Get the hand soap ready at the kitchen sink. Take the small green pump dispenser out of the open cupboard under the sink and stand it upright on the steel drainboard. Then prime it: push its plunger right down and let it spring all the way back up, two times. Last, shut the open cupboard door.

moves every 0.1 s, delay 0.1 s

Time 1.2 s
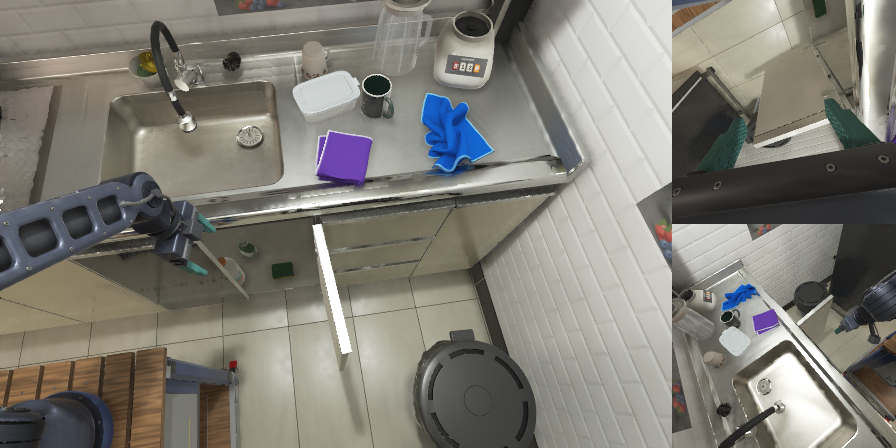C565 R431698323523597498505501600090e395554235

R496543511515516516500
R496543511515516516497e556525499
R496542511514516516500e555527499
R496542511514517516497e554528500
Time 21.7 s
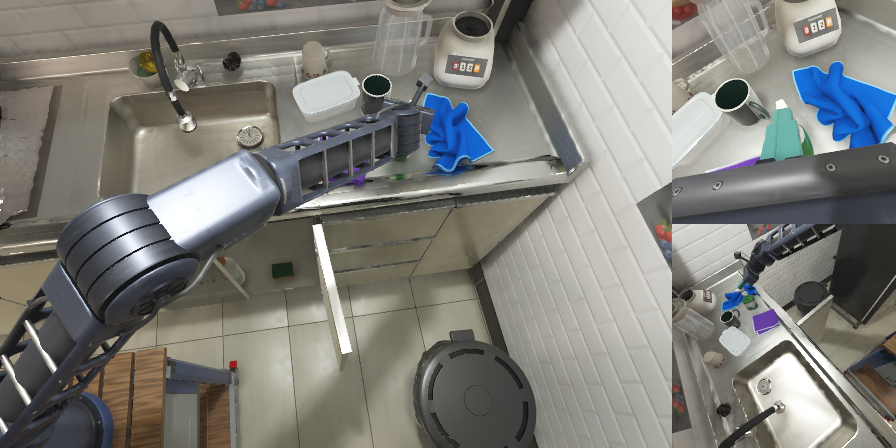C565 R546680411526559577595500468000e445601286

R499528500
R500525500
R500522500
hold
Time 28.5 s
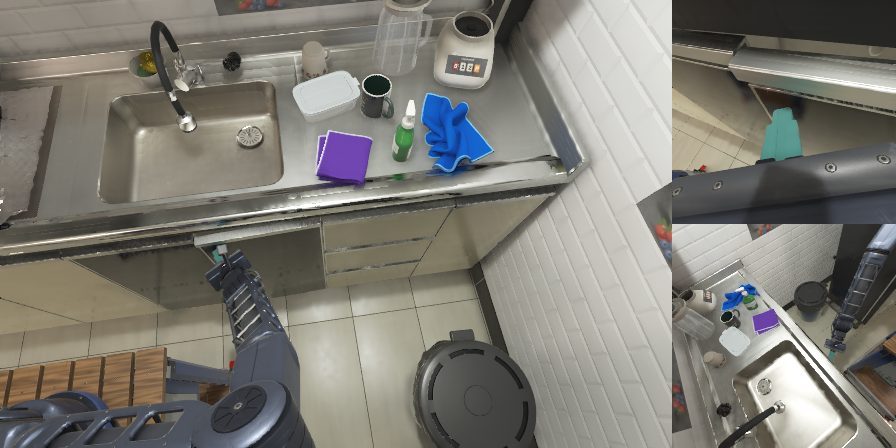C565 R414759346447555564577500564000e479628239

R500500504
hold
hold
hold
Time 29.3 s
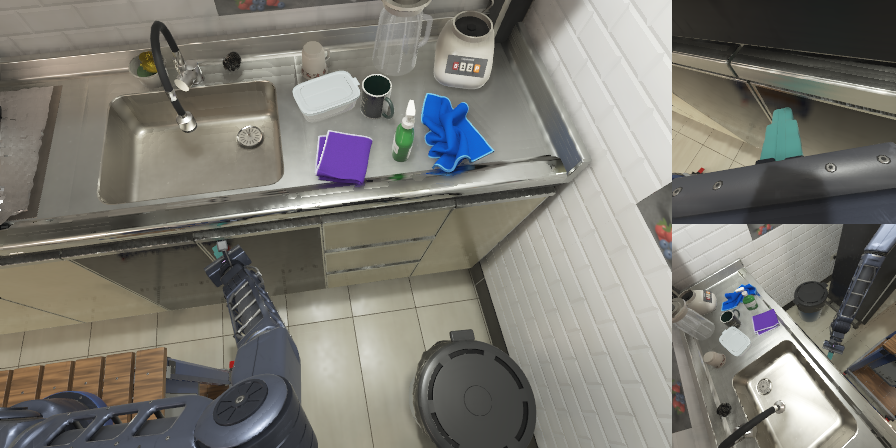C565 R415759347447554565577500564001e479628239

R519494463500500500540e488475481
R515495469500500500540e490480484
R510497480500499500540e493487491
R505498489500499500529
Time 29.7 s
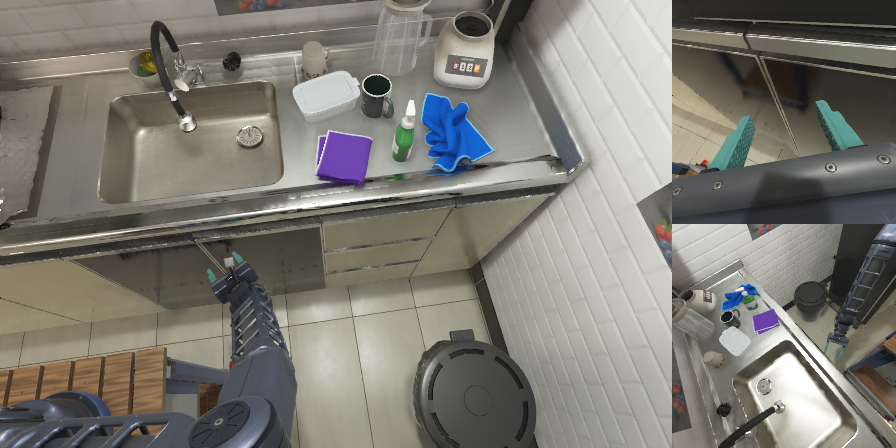C565 R421757335447554565577500564080e475620233

hold
hold
hold
hold
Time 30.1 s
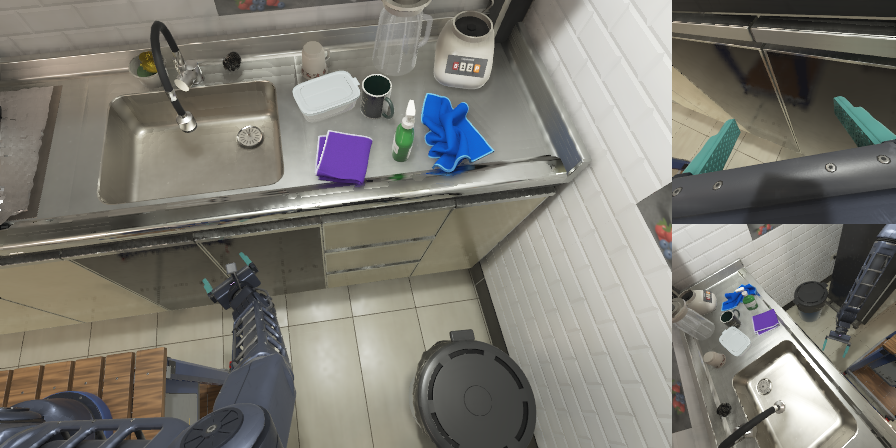C565 R422757332446554565577500564109e474618232

hold
hold
hold
hold
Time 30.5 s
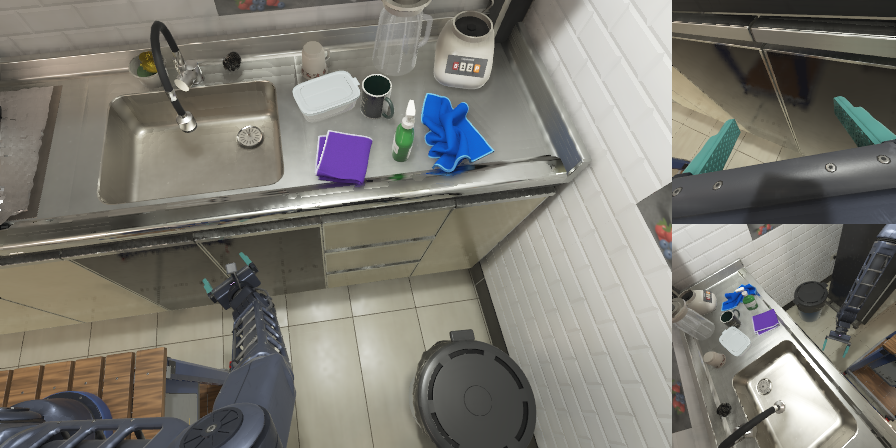C565 R422757332446554565577500564109e474618232

hold
hold
hold
hold
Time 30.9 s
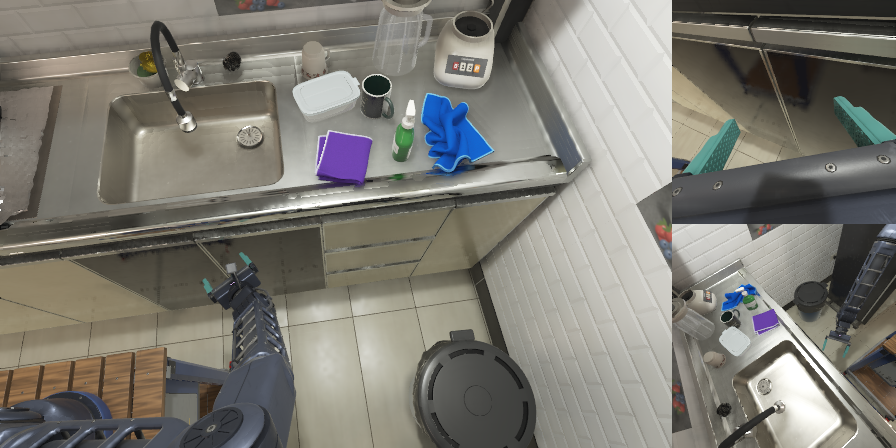C565 R422757332446554565577500564109e474618232

done
